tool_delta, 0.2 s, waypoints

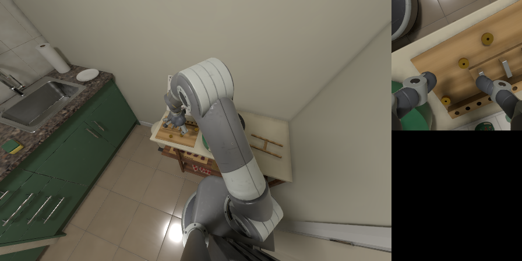R -114 744 491, -3 100 2, -70 -4 72, 53, tips 0 -40 176, 30 122 159, 0 37 178, -30 124 157. Base. Camera 1709, 0 84 54, 100 0 0

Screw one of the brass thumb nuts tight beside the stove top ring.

R529555542499501474502t500499500i500502497m500501500r500500500 B500500500
